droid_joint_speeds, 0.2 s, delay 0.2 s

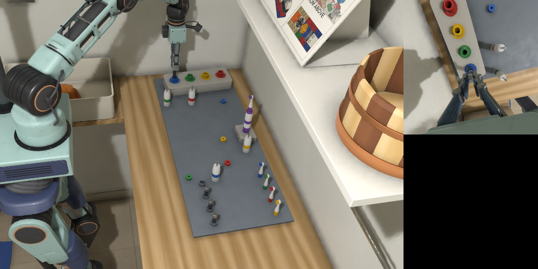R joints -41 61 8 59 -8 60 49, 486 461 127, -1 0 -100, 1 -100 0, 13. Torso joints 434. Base. Camera 204 -951 1132, 20 69 -69, 97 -22 6

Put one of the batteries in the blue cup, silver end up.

[0.00, 0.05, 0.00, -0.01, 0.00, -0.03, 0.00, 0.94, 0.000, 0.000, 0.000, 0.00]
